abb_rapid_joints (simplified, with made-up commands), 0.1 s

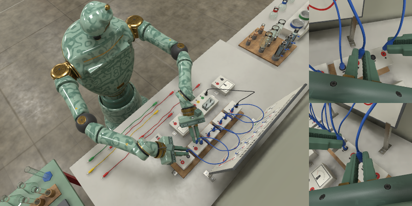R joints 100 17 -82 44 -78 51 -54, 788 -64 951, 49 67 -56, 80 -59 -1, 10. L joints 98 13 -79 61 -134 50 13, 784 14 949, 71 -40 -58, -49 -87 0, 10. Torso joints 207. Base. Camera 968 -283 1854, -44 28 -85, 68 73 -11
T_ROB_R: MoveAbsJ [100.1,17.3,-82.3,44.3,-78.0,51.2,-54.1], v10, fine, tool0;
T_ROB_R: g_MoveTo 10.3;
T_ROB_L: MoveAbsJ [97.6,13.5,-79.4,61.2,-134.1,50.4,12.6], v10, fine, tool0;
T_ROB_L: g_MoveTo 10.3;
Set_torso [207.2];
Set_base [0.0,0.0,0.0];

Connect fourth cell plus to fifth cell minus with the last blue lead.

T_ROB_R: MoveAbsJ [98.4,14.7,-81.3,39.6,-77.3,50.6,-57.8], v200, fine, tool0;
T_ROB_R: g_MoveTo 0.3;
T_ROB_L: MoveAbsJ [95.9,12.1,-79.2,58.3,-134.2,47.7,11.8], v150, fine, tool0;
T_ROB_L: g_MoveTo 0.3;
Set_base [0.0,-0.1,0.0];
